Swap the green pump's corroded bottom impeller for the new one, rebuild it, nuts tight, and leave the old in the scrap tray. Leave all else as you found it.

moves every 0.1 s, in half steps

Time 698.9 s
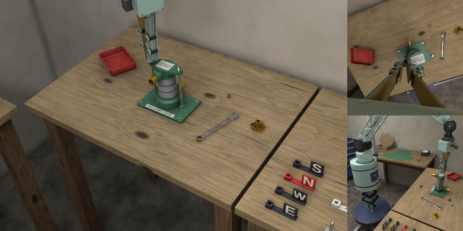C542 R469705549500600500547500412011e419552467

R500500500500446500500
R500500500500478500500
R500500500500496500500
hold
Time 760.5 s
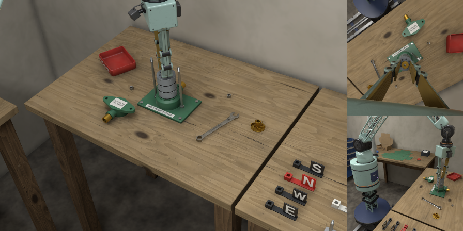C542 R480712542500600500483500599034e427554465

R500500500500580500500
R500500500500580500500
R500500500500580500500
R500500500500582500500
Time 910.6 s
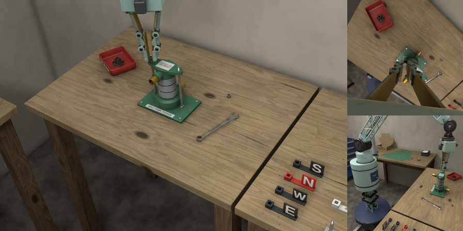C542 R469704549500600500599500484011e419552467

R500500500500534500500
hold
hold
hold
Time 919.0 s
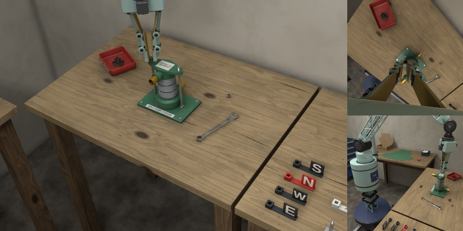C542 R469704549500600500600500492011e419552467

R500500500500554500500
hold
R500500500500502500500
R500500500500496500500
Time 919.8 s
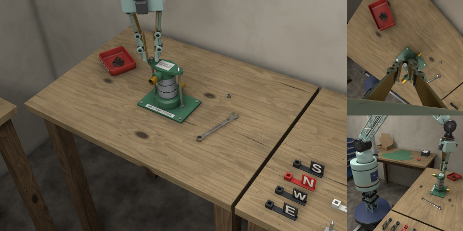C542 R469704549500600500600500506022e419552467

R500500500500418500500
R500500500500418500500
R500500500500418500500
R500500500500418500500
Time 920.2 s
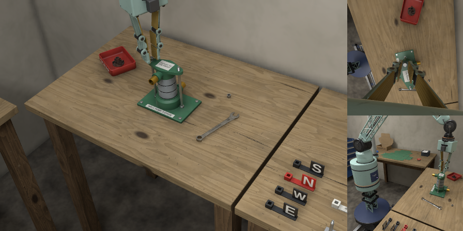C542 R469705549500600500578500563022e419552467

R500500500500418500500
R500500500500418500500
R500500500500418500500
R500500500500418500500
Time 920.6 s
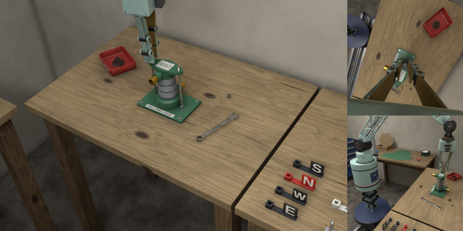C542 R469705549500600500527500596022e419552467

R500500500500418500500
R500500500500418500500
R500500500500418500500
R500500500500420500500
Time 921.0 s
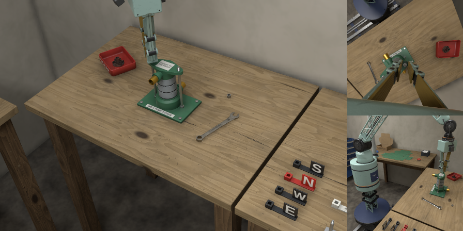C542 R469705549500600500473500596022e419552467

R500500500500420500500
R500500500500418500500
R500500500500418500500
R500500500500418500500
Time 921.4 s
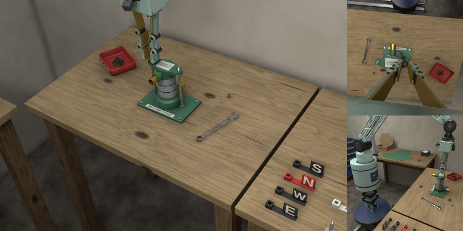C542 R469705549500600500418500557022e419552467

R500500500500418500500
R500500500500418500500
R500500500500420500500
R500500500500420500500
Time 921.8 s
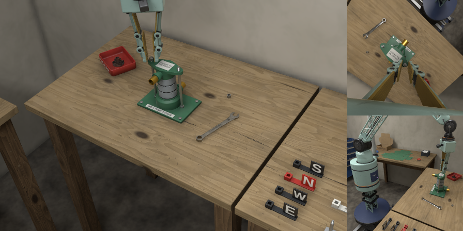C542 R469705549500600500400500498022e419552467

R500500500500418500500
R500500500500418500500
R500500500500418500500
R500500500500418500500
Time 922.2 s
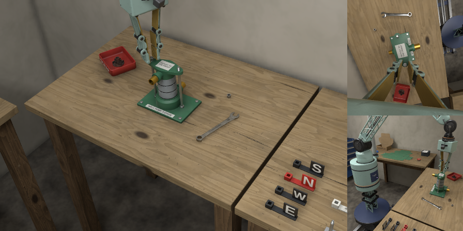C542 R469705549500600500420499440022e419552467

R500500500500418500500
R500500500500418500500
R500500500502418500500
R500500500502418500500
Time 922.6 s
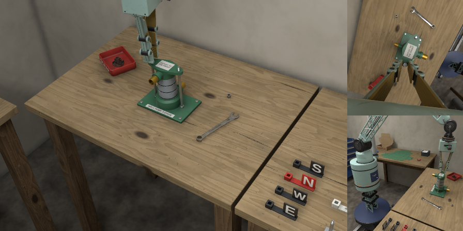C542 R469705549500600500462500407022e419552467

R502498500500420500500
R500500500500426500500
R500500500500452500500
hold
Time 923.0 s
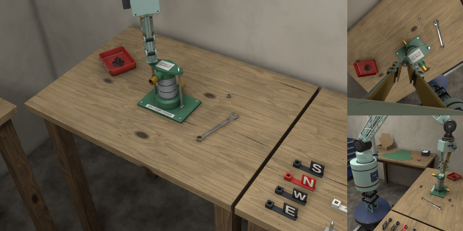C542 R469704549500600500520500402022e419552467

hold
hold
R500500500500500500478
hold
hold
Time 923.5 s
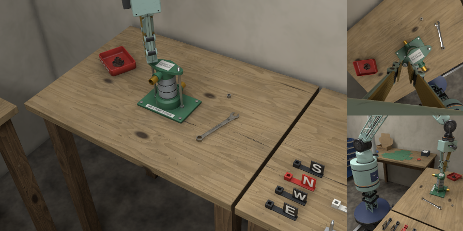C542 R469704549500600500521500402022e419552467

hold
hold
hold
R500500500500520500500
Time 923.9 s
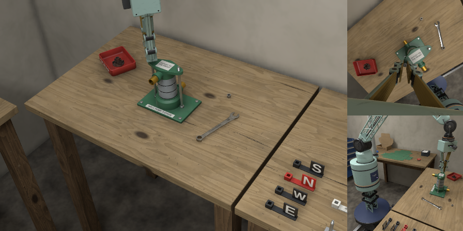C542 R469704549500600500521500402011e419552467

R500500500500552500500
R500500500500574500500
R500500500500580500500
R500500500500582500500
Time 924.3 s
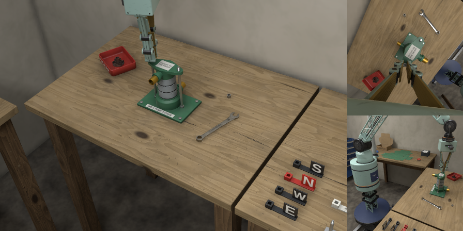C542 R469704549500600500473500404011e419552467

R500500500500582500500
R500500500500582500500
R500500500500582500500
R500500500500582500500
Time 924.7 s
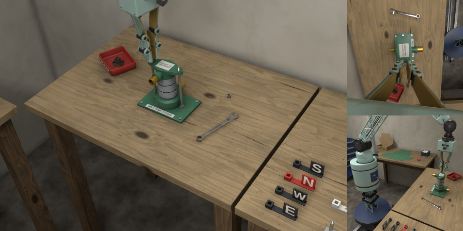C542 R469704549500600500422500438011e419552467

R500500500500582500500
R500500500500582500500
R500500500500582500500
R500500500500582500500
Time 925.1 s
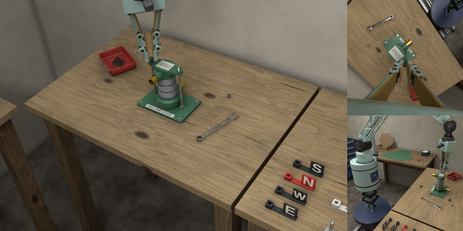C542 R469704549500600500400500495011e419552467

R500500500500580500500
R500500500500580500500
R500500500500582500500
R500500500500582500500
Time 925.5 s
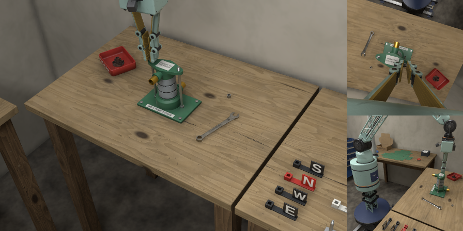C542 R469705549500600500416500554011e419552467

R500500500500582500500
R500500500500582500500
R500500500500582500500
R500500500500582500500
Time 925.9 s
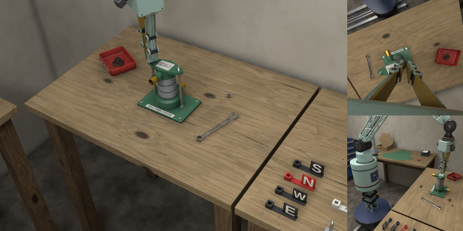C542 R469705549500600500463500593011e419552467

R500500500500582500500
R500500500500582500500
R500500500500582500500
R500500500500580500500
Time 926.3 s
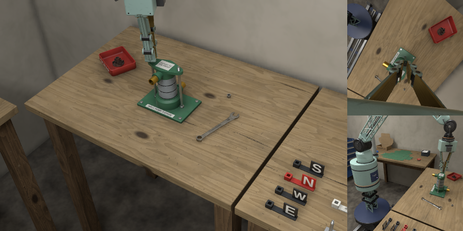C542 R469705549500600500524500597011e419552467

R500500500500580500500
R500500500500582500500
R500500500500582500500
R500500500500582500500
